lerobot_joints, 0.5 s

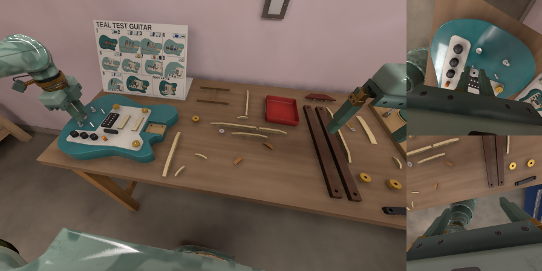R joints 116 61 -88 120 -117 126 -163, 393 -265 1120, 0 0 -100, 0 -100 0, 110. L joints 111 74 -114 87 123 -95 141, 462 501 964, 0 0 -100, 98 17 0, 20. Torso joints 329. Base. Head 10 52. Camera 143 13 1358, 61 11 -79, 17 -98 0
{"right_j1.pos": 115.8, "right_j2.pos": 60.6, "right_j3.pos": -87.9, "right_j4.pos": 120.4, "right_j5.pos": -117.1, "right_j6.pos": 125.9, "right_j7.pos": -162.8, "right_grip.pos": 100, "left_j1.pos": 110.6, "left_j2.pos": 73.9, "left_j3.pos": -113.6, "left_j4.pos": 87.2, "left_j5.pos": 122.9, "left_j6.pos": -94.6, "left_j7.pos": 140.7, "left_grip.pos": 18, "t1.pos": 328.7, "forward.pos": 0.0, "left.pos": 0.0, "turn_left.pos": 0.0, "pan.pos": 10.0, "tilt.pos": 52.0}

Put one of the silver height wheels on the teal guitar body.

{"right_j1.pos": 115.8, "right_j2.pos": 60.6, "right_j3.pos": -88.0, "right_j4.pos": 120.4, "right_j5.pos": -117.1, "right_j6.pos": 125.9, "right_j7.pos": -162.8, "right_grip.pos": 100, "left_j1.pos": 109.5, "left_j2.pos": 73.9, "left_j3.pos": -113.7, "left_j4.pos": 87.2, "left_j5.pos": 122.1, "left_j6.pos": -93.1, "left_j7.pos": 140.0, "left_grip.pos": 0, "t1.pos": 328.7, "forward.pos": 0.0, "left.pos": -0.1, "turn_left.pos": 0.0, "pan.pos": 9.9, "tilt.pos": 52.0}
